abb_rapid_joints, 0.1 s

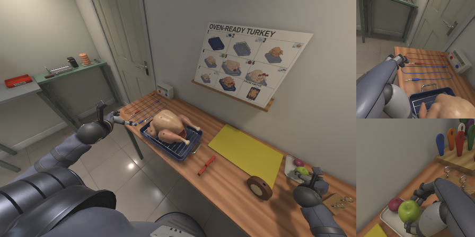R joints -3 40 -12 97 -22 -58 143, 546 -479 920, 80 0 -60, 2 -100 3, 39, tips 15 19 124, 24 74 125, 6 72 125, -9 40 60, -21 40 54. L joints -37 49 30 137 20 -60 120, 439 423 1092, 74 -35 -57, -33 -93 14, 96, tips 16 37 106, 21 -130 107, 4 -130 108, -12 -131 104, -30 -123 86. Torso joints 820. Base. Camera 126 28 1533, 65 25 -72, 35 -94 0
T_ROB_R: MoveAbsJ [-2.6,40.4,-12.3,96.8,-21.9,-58.0,142.6], vmax, fine, tool0;
T_ROB_R: g_MoveTo 39.0;
T_ROB_R: Set_thumb [15.0,18.8,124.4];
T_ROB_R: Set_index [23.9,73.6,125.3];
T_ROB_R: Set_middle [6.2,72.0,125.3];
T_ROB_R: Set_ring [-9.5,40.0,59.8];
T_ROB_R: Set_little [-21.0,39.6,54.3];
T_ROB_L: MoveAbsJ [-36.7,49.4,30.0,136.9,19.9,-60.1,120.0], vmax, fine, tool0;
T_ROB_L: g_MoveTo 96.0;
T_ROB_L: Set_thumb [15.6,36.6,106.4];
T_ROB_L: Set_index [21.2,-130.2,107.3];
T_ROB_L: Set_middle [3.9,-130.1,108.4];
T_ROB_L: Set_ring [-12.5,-130.7,104.3];
T_ROB_L: Set_little [-30.1,-122.7,86.3];
Set_torso [820.5];
Set_base [0.0,0.0,0.0];

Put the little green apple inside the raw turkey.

T_ROB_R: MoveAbsJ [-3.4,41.8,-10.9,100.2,-19.6,-60.1,140.7], vmax, fine, tool0;
T_ROB_R: g_MoveTo 24.4;
T_ROB_R: Set_thumb [16.2,30.4,122.6];
T_ROB_R: Set_index [23.5,67.6,124.1];
T_ROB_R: Set_middle [6.4,67.9,123.7];
T_ROB_R: Set_ring [-9.5,40.6,58.0];
T_ROB_R: Set_little [-21.0,40.6,52.6];
T_ROB_L: Set_thumb [14.7,36.5,106.7];
T_ROB_L: Set_index [21.0,-129.5,106.7];
T_ROB_L: Set_middle [3.9,-130.2,108.3];
T_ROB_L: Set_ring [-12.9,-131.1,104.8];
T_ROB_L: Set_little [-30.9,-124.8,83.2];
